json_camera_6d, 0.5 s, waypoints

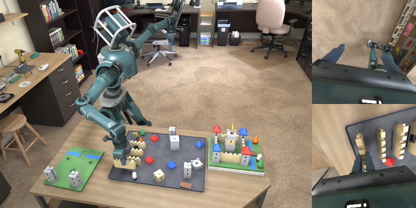R -164 296 1187, 6 82 57, 20 -57 80, 11. L 127 -465 1874, 6 82 57, -23 57 -79, 110. Base. Camera 1006, -5 -82 -57
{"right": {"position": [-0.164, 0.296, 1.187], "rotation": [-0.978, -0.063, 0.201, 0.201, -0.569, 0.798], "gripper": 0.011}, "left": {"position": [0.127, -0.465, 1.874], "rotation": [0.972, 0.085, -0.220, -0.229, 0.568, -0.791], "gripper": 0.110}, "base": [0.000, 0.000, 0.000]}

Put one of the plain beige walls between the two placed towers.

{"right": {"position": [-0.349, 0.283, 1.113], "rotation": [-0.973, -0.081, 0.217, 0.224, -0.569, 0.791], "gripper": 0.000}, "left": {"position": [0.127, -0.465, 1.874], "rotation": [0.972, 0.085, -0.220, -0.229, 0.568, -0.790], "gripper": 0.110}, "base": [0.000, 0.000, 0.000]}
